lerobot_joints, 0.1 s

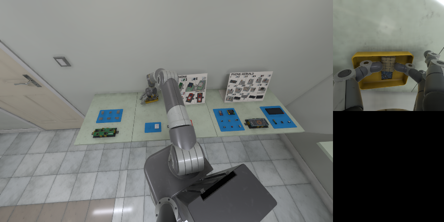R joints 18 74 14 58 -21 54 -104, 772 -94 19, 8 14 -99, 17 97 16, 26, tips 0 -26 158, 30 98 175, 0 23 160, -30 98 176. Torso joints 858. Base. Head -28 55. Camera 4 123 916, 51 -27 -82, -47 -88 0
{"j1.pos": 18.1, "j2.pos": 73.6, "j3.pos": 14.3, "j4.pos": 58.4, "j5.pos": -20.6, "j6.pos": 54.0, "j7.pos": -104.3, "grip.pos": 17, "thumb_x.pos": 0.0, "thumb_y.pos": -26.2, "thumb_z.pos": 157.9, "index_x.pos": 30.3, "index_y.pos": 98.1, "index_z.pos": 175.4, "middle_x.pos": 0.0, "middle_y.pos": 23.4, "middle_z.pos": 160.1, "ring_x.pos": -30.3, "ring_y.pos": 98.1, "ring_z.pos": 175.5, "t1.pos": 858.0, "forward.pos": 0.0, "left.pos": 0.0, "turn_left.pos": 0.0, "pan.pos": -28.0, "tilt.pos": 55.0}

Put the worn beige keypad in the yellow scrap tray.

{"j1.pos": 18.1, "j2.pos": 73.7, "j3.pos": 14.3, "j4.pos": 58.6, "j5.pos": -20.5, "j6.pos": 53.4, "j7.pos": -104.1, "grip.pos": 8, "thumb_x.pos": 0.0, "thumb_y.pos": -21.7, "thumb_z.pos": 155.8, "index_x.pos": 30.3, "index_y.pos": 98.0, "index_z.pos": 175.5, "middle_x.pos": 0.0, "middle_y.pos": 14.1, "middle_z.pos": 155.8, "ring_x.pos": -30.3, "ring_y.pos": 98.0, "ring_z.pos": 175.6, "t1.pos": 858.0, "forward.pos": 0.2, "left.pos": 0.0, "turn_left.pos": 0.0, "pan.pos": -28.0, "tilt.pos": 55.0}
